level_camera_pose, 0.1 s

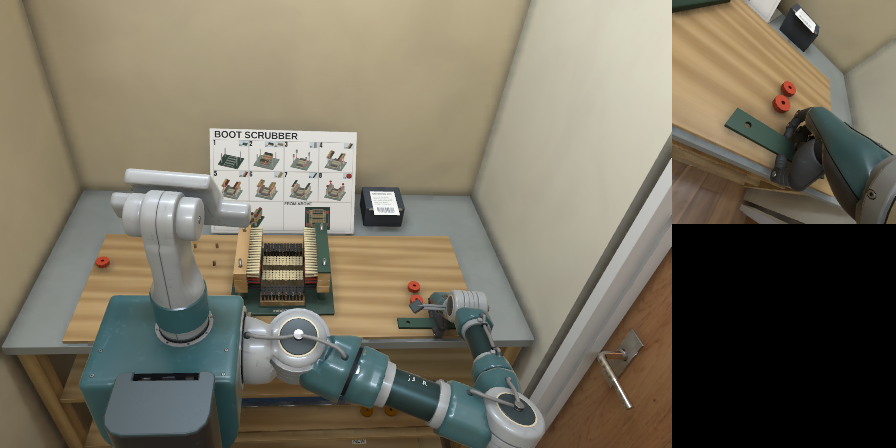R 318 988 803, 0 100 0, -1 0 100, 14, tips 18 26 106, 20 67 107, 6 44 71, -10 40 62, -21 39 56. Base. Camera 996, 5 64 77, 100 -7 0
R579747451500600500499500600014t500500500i500500500m500500500r500500500l500500500 B500500500

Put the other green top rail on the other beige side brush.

R579744451500600500499500600000t502522490i502479489m500500498r500500498l500500498
